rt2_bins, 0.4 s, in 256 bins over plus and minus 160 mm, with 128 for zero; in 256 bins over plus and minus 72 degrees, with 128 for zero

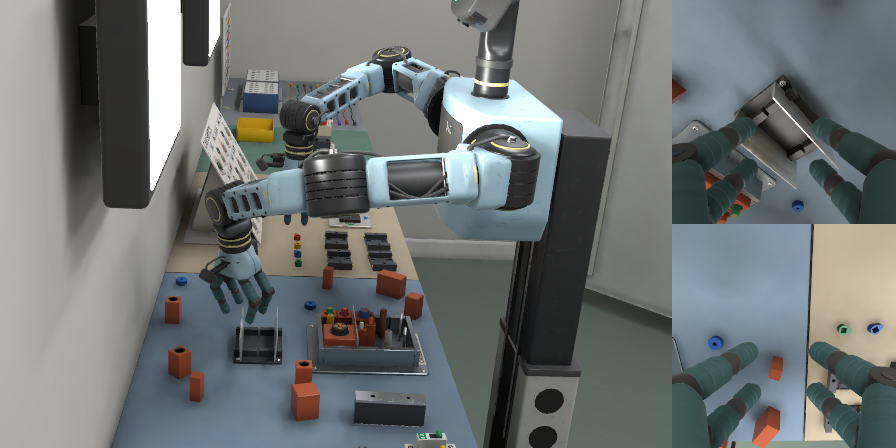R 379 -296 1051, 0 0 -100, 0 -100 0, 37, tips 19 -27 131, 19 27 131, -19 27 131, -19 -27 131. L 479 41 989, -13 -14 -98, 77 -64 -1, 42, tips 19 29 131, 19 -29 131, -19 -29 131, -19 29 131. Base. Camera 436 1490 1722, -8 -93 -36, -100 6 6

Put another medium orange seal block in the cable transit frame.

0 128 128 128 128 128 128 170 128 128 128 128 128 128 128 128 128 128 128 128 164 141 128 126 129 181 158 128 128 128 128 128 128 128 128 128 128 128 128 128 128 128
